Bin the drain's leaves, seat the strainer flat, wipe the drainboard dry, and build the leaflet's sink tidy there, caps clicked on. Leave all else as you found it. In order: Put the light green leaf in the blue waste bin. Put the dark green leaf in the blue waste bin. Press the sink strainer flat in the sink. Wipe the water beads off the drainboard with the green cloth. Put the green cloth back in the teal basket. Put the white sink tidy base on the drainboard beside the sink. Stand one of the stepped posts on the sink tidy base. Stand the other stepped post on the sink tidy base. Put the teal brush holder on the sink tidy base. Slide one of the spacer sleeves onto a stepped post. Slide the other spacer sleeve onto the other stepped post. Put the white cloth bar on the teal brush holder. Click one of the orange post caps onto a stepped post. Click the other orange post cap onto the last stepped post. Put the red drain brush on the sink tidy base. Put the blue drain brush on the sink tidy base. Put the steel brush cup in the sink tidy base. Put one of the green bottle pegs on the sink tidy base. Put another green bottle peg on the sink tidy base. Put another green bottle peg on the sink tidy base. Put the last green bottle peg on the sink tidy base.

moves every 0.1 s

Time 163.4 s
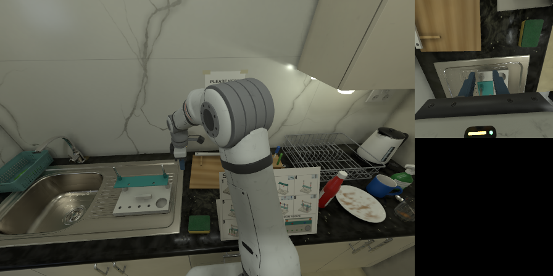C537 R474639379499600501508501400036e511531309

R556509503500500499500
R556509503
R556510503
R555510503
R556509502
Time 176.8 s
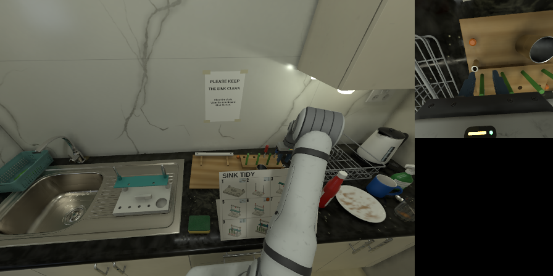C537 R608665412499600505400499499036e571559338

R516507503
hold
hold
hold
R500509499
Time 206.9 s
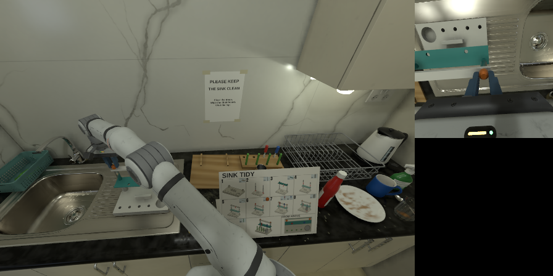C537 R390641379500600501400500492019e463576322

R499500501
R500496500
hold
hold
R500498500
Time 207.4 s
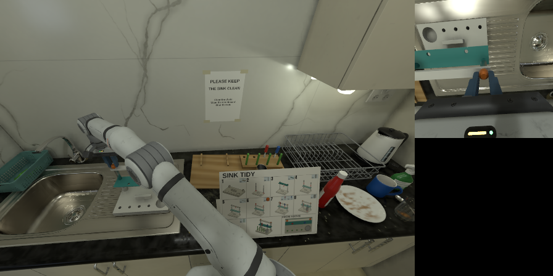C537 R390640379501600501400501492019e463576322

hold
hold
hold
R500501500
R500503500500500500512
R500503500
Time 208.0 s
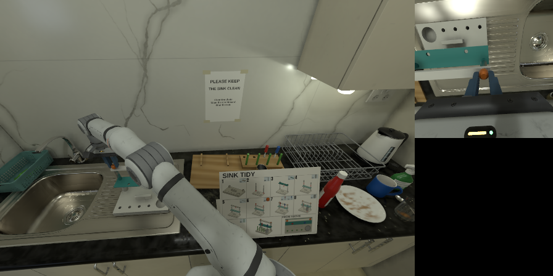C537 R390641379501600501400501492019e463576322

hold
hold
hold
hold
hold
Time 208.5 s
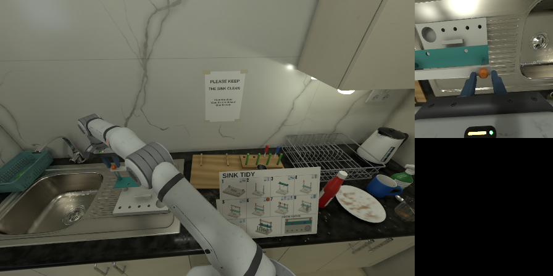C537 R390641379501600501400501492031e463576322

R500485499
R503470500500501500503
R517466501500502500500
R534473502500503500500
R547486503500504500500
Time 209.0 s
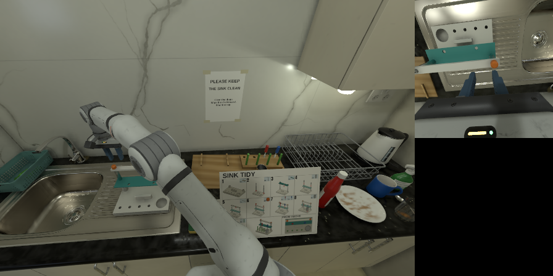C537 R399628380501600501400501495034e469566320

R553499503500505500500
R554506504500505500500
R555507505500505500500
R555507504500505500500
R555507504500505500500
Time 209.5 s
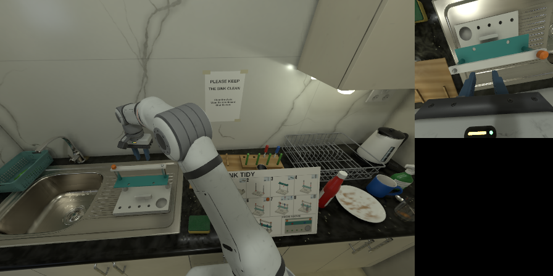C537 R429631382500600501400500505034e487546316

R555507504500505499500
R555507504500505499500
R554507504500505499500
R554506504500505500500
R555506504500505500500
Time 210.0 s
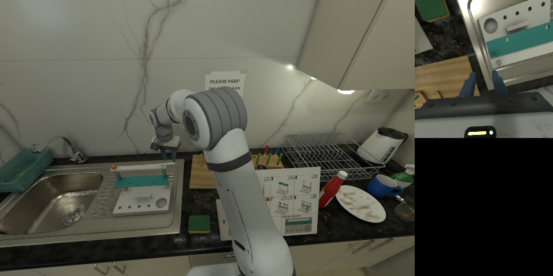C537 R458635385500600501401500514034e503537314

R555507504500505499500
R555507504500505499500
R555507504500505500500
R555507504500505500500
R555507504500505499500
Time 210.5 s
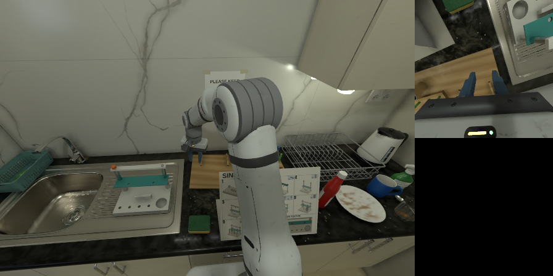C537 R488639387500600501403500523034e516532313

R554507504500505499500
R554507504499505500500
R555507504500505500500
R555507504500505499500
R555507504500505499500
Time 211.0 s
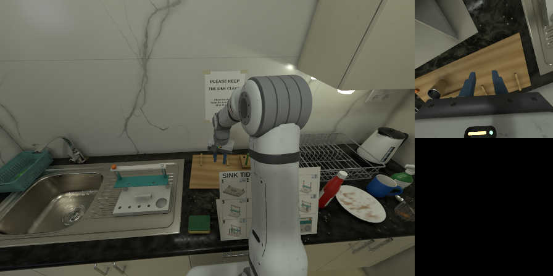C537 R518643390500600500405500532034e527531314

R554507504500505499500
R555507504500505500500
R555507504500505500500
R555507504500505499500
R554507505500505499500
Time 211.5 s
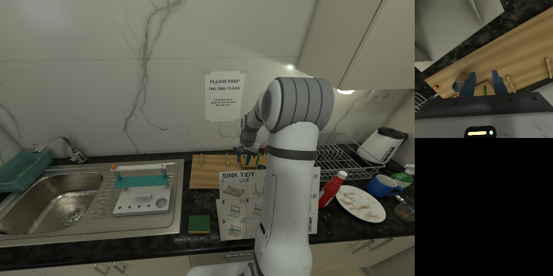C537 R547647392500600500409500541034e539532317

R554507505500505499500
R555507504500505499500
R555507504500505500500
R555507504500505500500
R555507504500505499500
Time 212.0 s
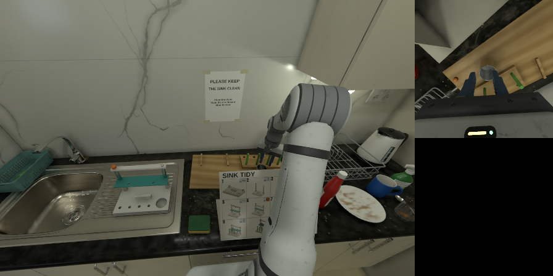C537 R577651395500600500413500549034e552537322

R554507504500505499500
R554508504500505499500
R554511504500505500500
R549519504500504500500
R543527504
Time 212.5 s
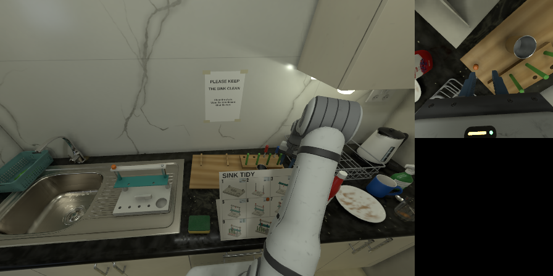C537 R605658397499600499417500556034e567546328

R531529503501501499500
R520525501
R508515500
R502505500
hold
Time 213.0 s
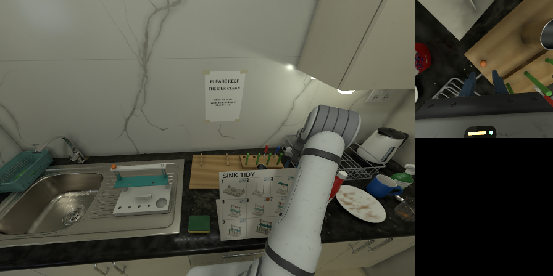C537 R612667398500600500418500557034e573554333

hold
R500512500
R500526499
R500534499
R500534500
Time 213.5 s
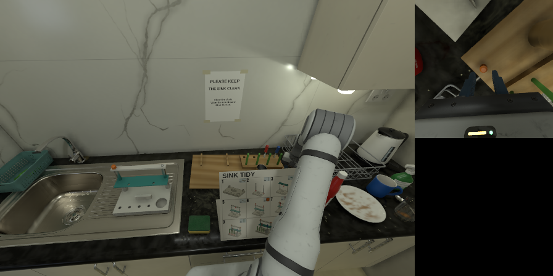C537 R612678397500600500418500557034e575558335

R500529500
R500522500
R500511500
hold
hold
R500500500500500500466
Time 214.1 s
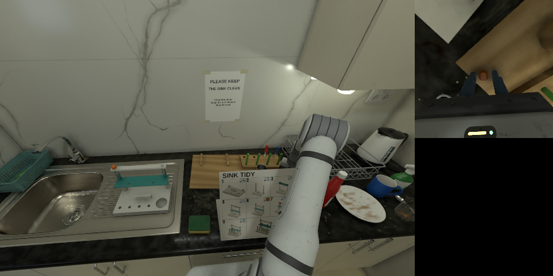C537 R612686397500600500418500557034e577563339

hold
hold
hold
hold
hold
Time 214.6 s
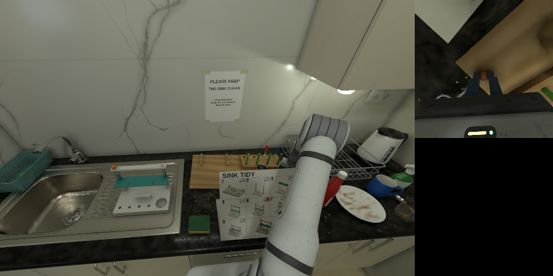C537 R612686397500600500418500557018e577563339

hold
hold
R500484499
R500467499
R499453499
R497448499
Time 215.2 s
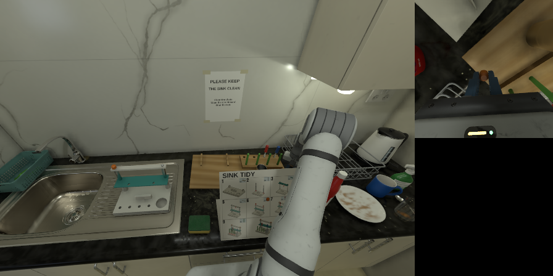C537 R612671397500600501418500557018e575557335

R488449499499499500500
R475455498499497500500
R461468497500495500500
R451481496500494500500
R446489495500493500500
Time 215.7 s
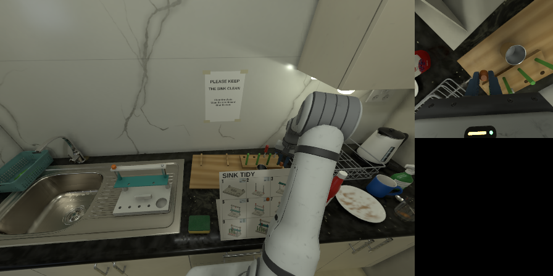C537 R593653396501600500413501550018e563543326

R445491495500493501500
R445491495500493501500
R445491495500493501500
R445492496500493500500
R446492496500494500500
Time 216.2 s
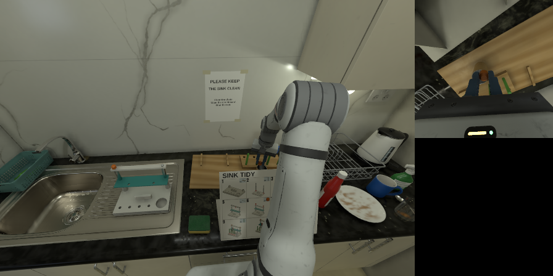C537 R564649393501600501408501538018e548535320

R446492495500494501500
R445491495500493501500
R445492495500493501500
R445492495500493500500
R445492495500493500500
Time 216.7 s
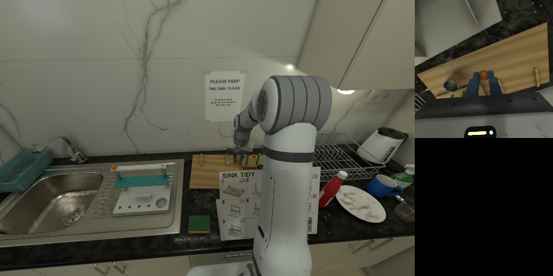C537 R534644390501600501404501526018e535531314

R445491496500493501500
R446491496500493501500
R446491496500494501500
R445491495500494501500
R445492495500493500500
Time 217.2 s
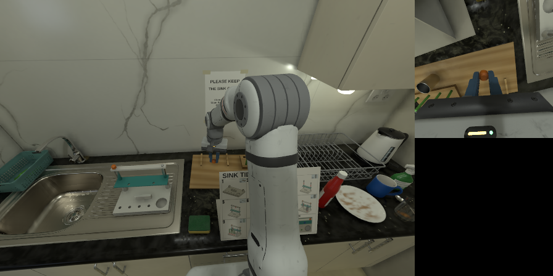C537 R505640387501600501401500514018e525530311

R445492495500493500500
R445492496500493501500
R446492495500493501500
R446492495500493501500
R445491495500493501500
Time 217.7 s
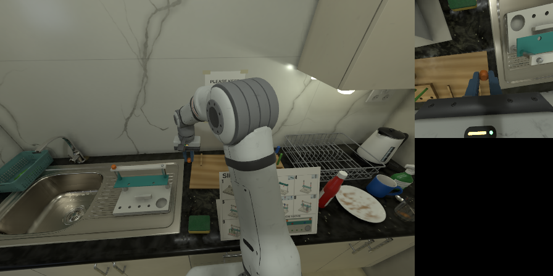C537 R475635385500600502400500501018e513531311

R445491495500493500500
R446493495500494500500
R448494496500495501500
R457496497500497501500
R468498497
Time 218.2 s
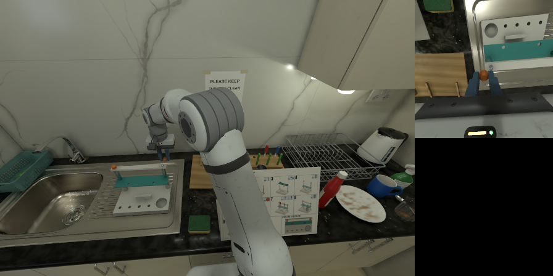C537 R449632382500600502400500493018e501536312

R483499498
hold
R500499500
hold
R500501500
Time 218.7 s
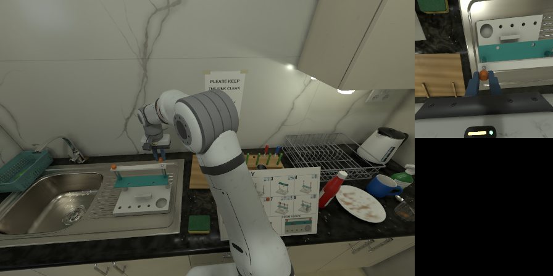C537 R446632382500600502400500493018e499537313

R500509500501499500500
R500517499
R499517499501500499500
R499512500
R500510500
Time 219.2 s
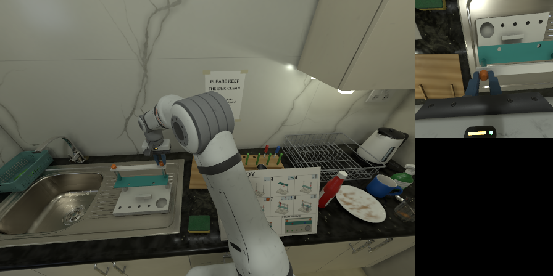C537 R446639382501600503400501492018e497539314

R500511499
R500512500
R500514500
R501515500
R501513500
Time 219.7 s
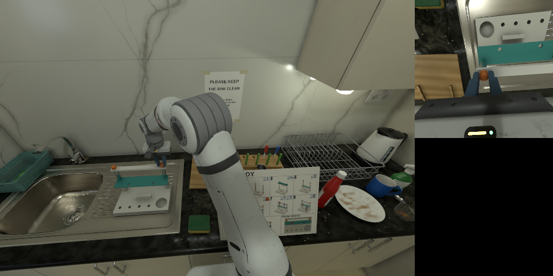C537 R445641382500600504400500492018e496540316

R500509500
R500504500
R500500499
R500496499
R500495499
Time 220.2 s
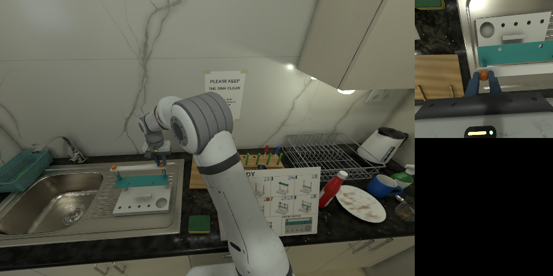C537 R446640382501600503400501492018e497539314

hold
hold
hold
R501502500
R501504500500500500512
hold
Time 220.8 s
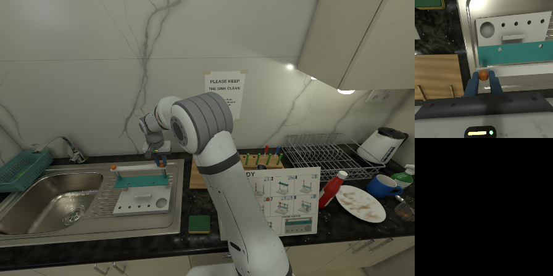C537 R446641382501600503400501492025e497539314

hold
R500500499
hold
hold
hold
R500485500
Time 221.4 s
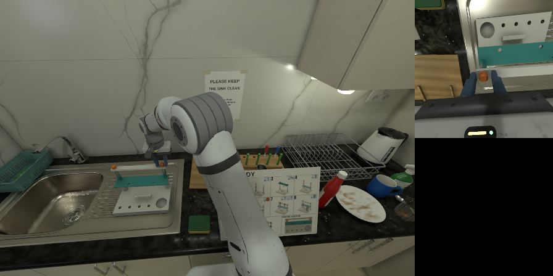C537 R446640381501600503400501492030e497539314

R504472502500500500506
R521474508
R538486515499501500500
R547498519
R550506519499501500500
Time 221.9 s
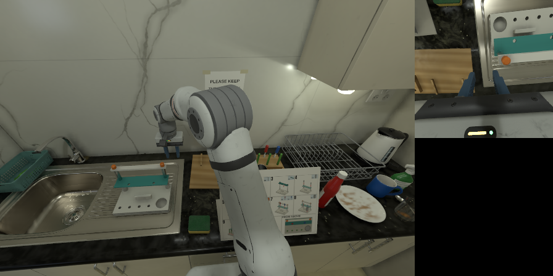C537 R462632388500600502400500493036e505536314

R551508519
R551508520499501500500
R550508520
R550509520
R551508519499501499500
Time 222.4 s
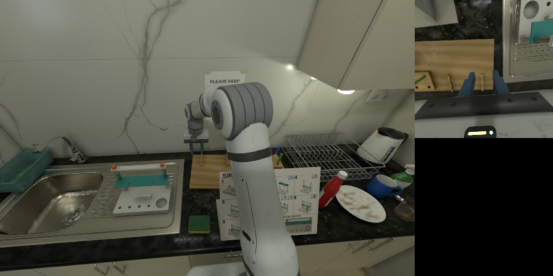C537 R489637399500600501400500494036e515536319

R551508519
R550508520
R550508520499501500500
R550507519
R551508519
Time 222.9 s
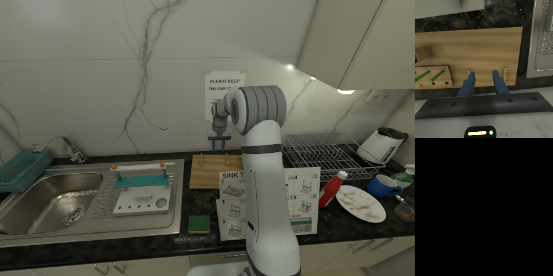C537 R516641410500600498400500496036e526540327

R551508520500501499500
R550508520
R550508520499501499500
R550508519
R551508519
